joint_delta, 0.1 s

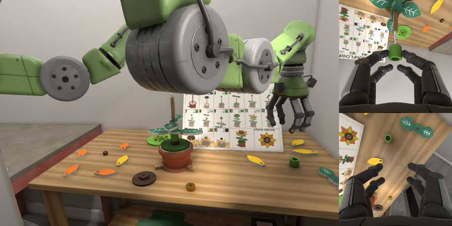R joints 23 9 60 39 129 136 -114, 540 -394 179, 0 0 -100, -77 -64 0, 54, tips 18 -35 147, 18 35 147, -18 35 147, -18 -34 146. L joints -45 -8 75 62 14 -139 13, 517 -20 348, 58 27 -77, -42 91 0, 24, tips 19 19 147, 18 -21 147, -18 -13 145, -18 12 144. Torso joints 728. Base. Camera -149 -307 402, 88 40 -26, 39 -92 -7

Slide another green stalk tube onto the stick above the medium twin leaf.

R501500500500500500500501t500500500i500501500m500500500r500500500 L500501499499500501500486t500496499i500505499m500496501r500504501 B500500500
